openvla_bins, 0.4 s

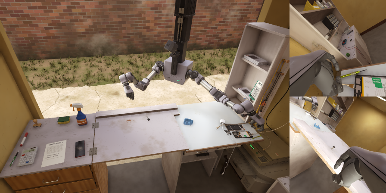R -132 23 1701, 9 91 41, 48 32 -82, 5, tips 15 32 124, 22 61 125, 5 43 74, -11 40 66, -27 38 60. L 926 274 1404, 19 85 50, -64 -28 72, 5, tips 16 -32 109, 22 -61 109, 5 -43 75, -11 -40 66, -27 -38 60. Base. Camera 1086, 0 -82 -57

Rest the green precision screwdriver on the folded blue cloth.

128 128 128 128 128 128 14 128 128 128 128 128 128 128 128 128 128 128 128 128 128 128 130 128 128 127 128 127 16 128 128 128 128 128 128 128 128 128 128 128 128 128 128 128 128 128 128
